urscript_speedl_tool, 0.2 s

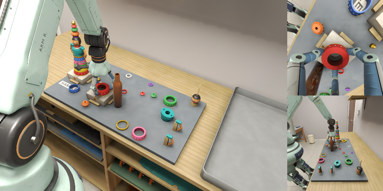R -154 602 715, 0 100 0, 36 0 93, 68, tips 0 -42 146, 37 21 146, -36 21 146. Base. Camera 678, 4 67 75, 100 -7 0

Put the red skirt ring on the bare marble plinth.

speedl(in_tool([0.000, 0.003, 0.016, 0.00, 0.00, 0.00]), a=5)
rq_move(160)
set_thumb([0.000, 0.000, 0.000])
set_index([0.000, 0.000, 0.000])
set_middle([0.000, 0.000, 0.000])
set_base([0.000, 0.000, 0.00])
